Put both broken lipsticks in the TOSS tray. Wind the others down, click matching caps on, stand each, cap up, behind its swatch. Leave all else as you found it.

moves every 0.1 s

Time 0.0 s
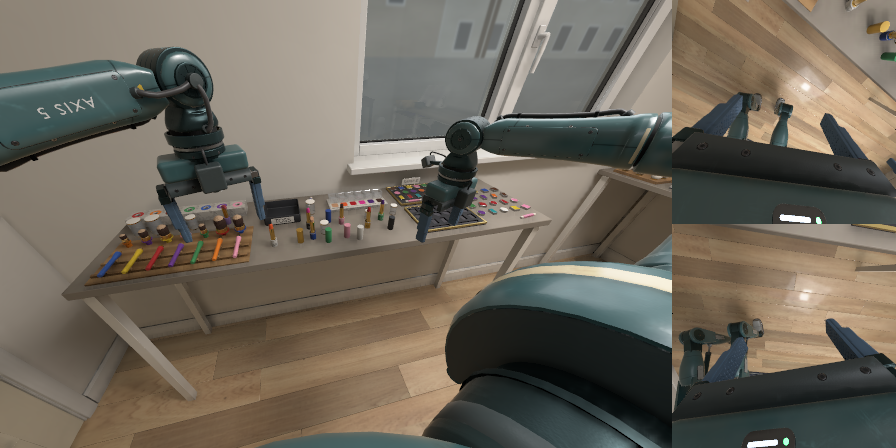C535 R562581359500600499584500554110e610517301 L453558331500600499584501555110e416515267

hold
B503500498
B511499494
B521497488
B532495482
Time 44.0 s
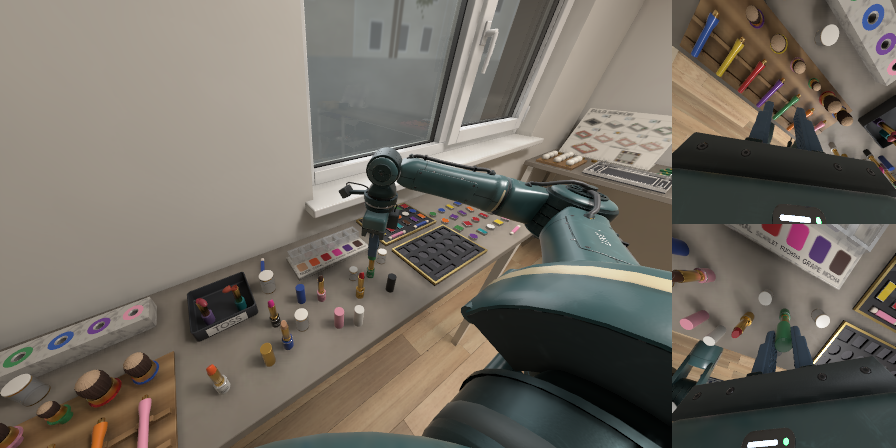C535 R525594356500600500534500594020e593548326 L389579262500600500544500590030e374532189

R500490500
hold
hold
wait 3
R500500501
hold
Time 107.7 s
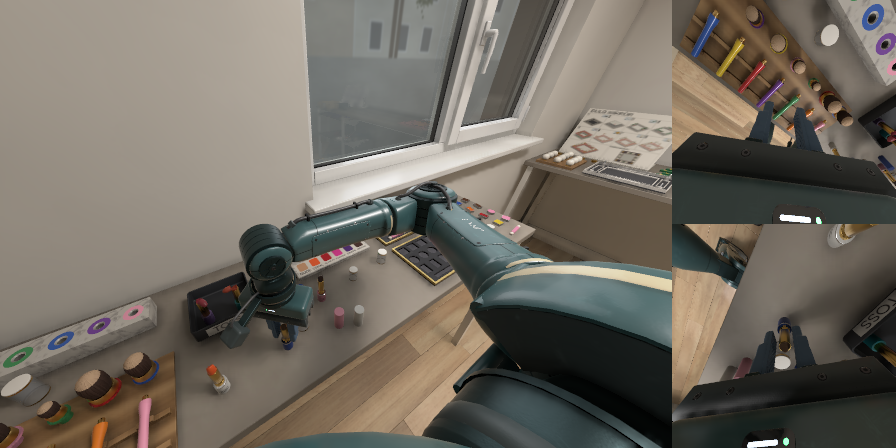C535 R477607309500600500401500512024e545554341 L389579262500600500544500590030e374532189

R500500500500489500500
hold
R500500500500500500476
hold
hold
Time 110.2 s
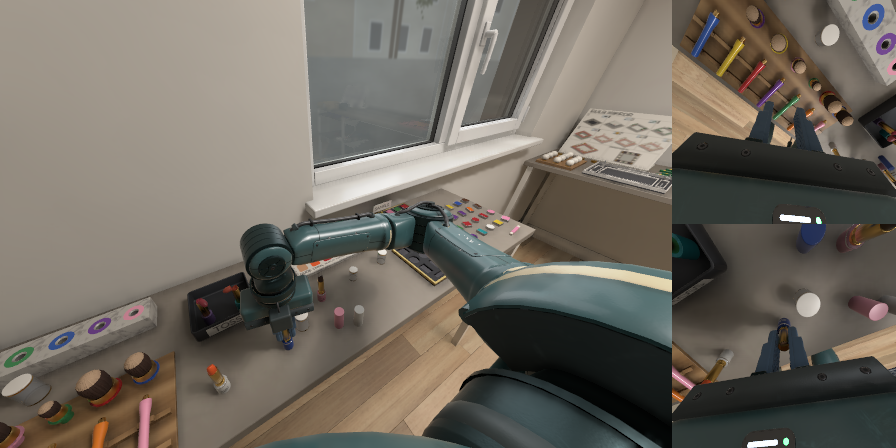C535 R477607310500600500597500523014e545564339 L389580262500600500544500590030e374532189

R500508500499552501500e502509497
R500508500499552501500e502508497
R501508499499552501500
R501508499499549501500
R500508499499531500500
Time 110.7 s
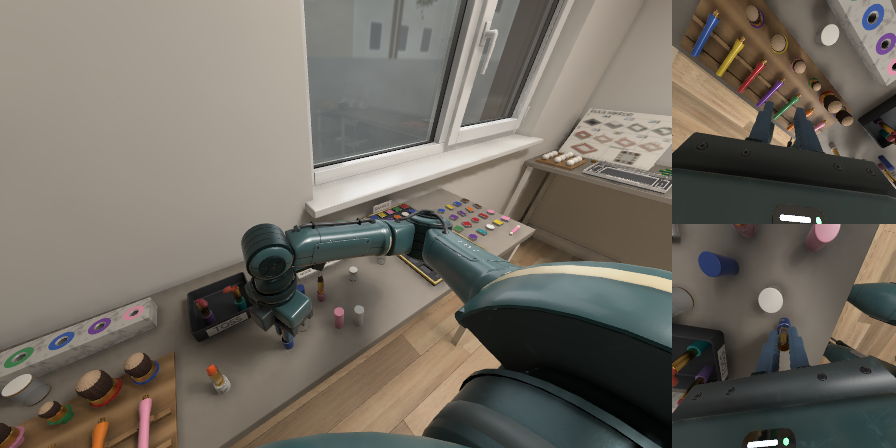C535 R477607310500600500576500435014e545568338 L389580262500600500544500590030e374532189

R500507499499512500500
R500507499
hold
R500507499500500500500
R500504499
R500501499
R500500499
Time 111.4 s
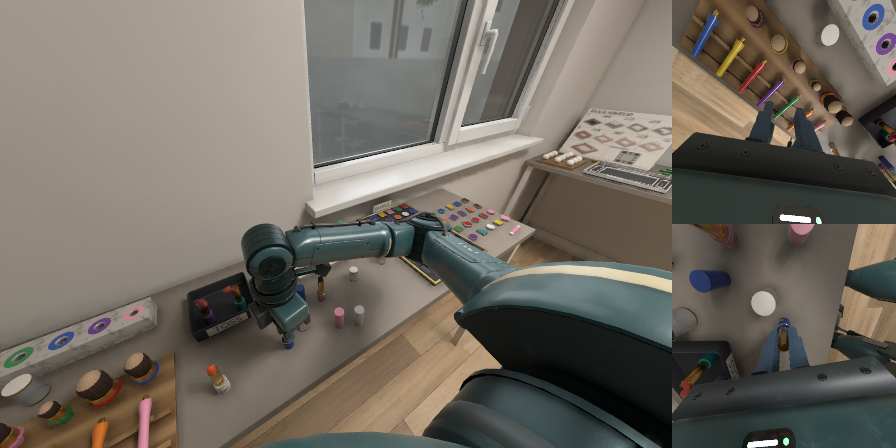C535 R477607309500600500569500428014e545568337 L389580262500600500544500590030e374532189

R500500499500500500513
hold
R500499500
hold
hold
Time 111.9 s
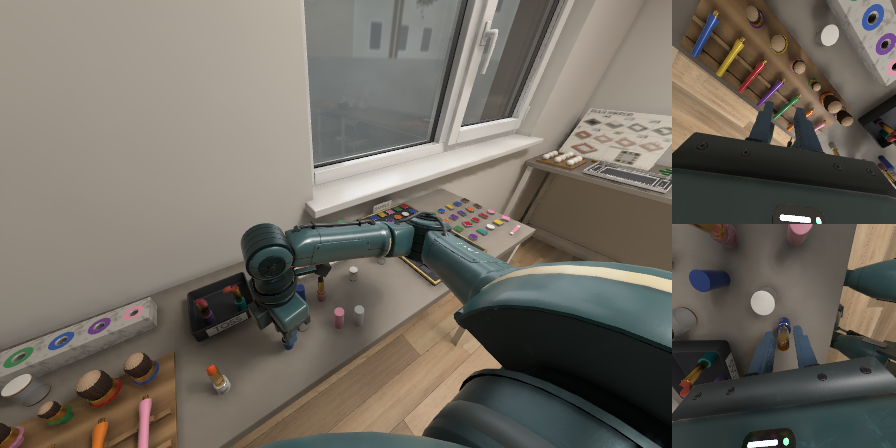C535 R477607309500600500569500428027e545568337 L389580262500600500544500590030e374532189

hold
R500484501e498482506
R500470504500500500509e500466511
R502470518500499500500e507467509
R504479534e516470506
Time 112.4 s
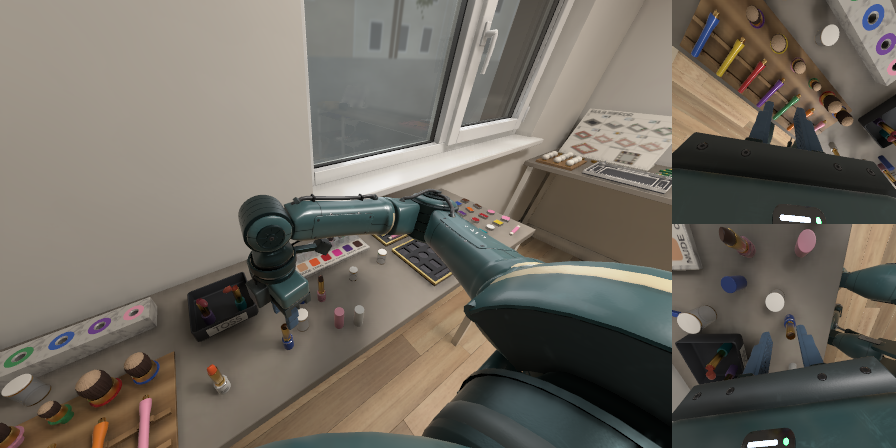C535 R478597315500600500570500429036e546558340 L389580262500600500544500590030e374532189

R505490545e520480503
R506500547500499500500e518491500
R505507542
R504509533500499500500
R502507518
